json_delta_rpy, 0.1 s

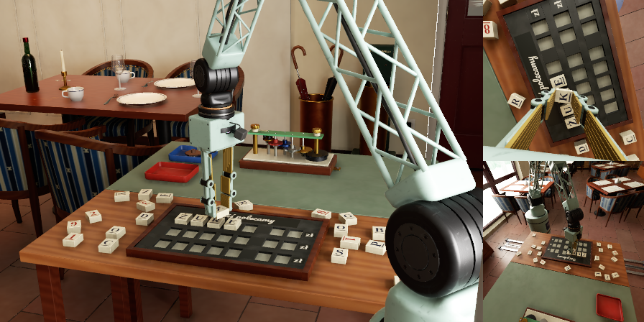R 571 -483 79, 1 0 -100, 44 90 1, 43. Base. Camera 79 854 690, 29 -90 -33, -95 -30 -2

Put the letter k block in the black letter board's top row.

{"arm": {"position": {"x": -18.8, "y": -0.5, "z": -0.3}, "rotation": {"roll": 0.0, "pitch": 0.0, "yaw": 6.0}, "grip": 0.19}}
